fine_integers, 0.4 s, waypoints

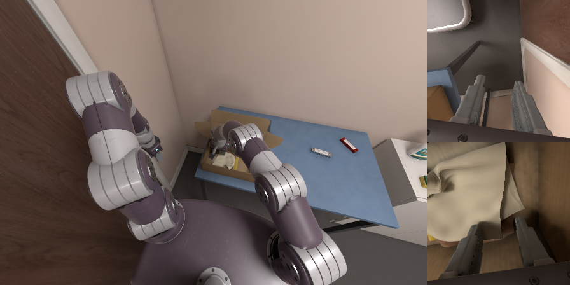R 502 107 859, 16 -1 -99, 1 100 -1, 46. L 316 376 1001, 1 0 -100, 34 94 0, 37. Base. Camera 12 20 1676, 55 14 -82, 24 -97 0
50182,10733,85899,76,29826,-86,4557,31597,37616,100147,5450,30878,49,3672,0,0,0

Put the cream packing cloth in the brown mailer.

50321,9979,84764,88,29723,-44,2377,31601,37616,100142,5451,30882,35,3672,-4,-15,-1
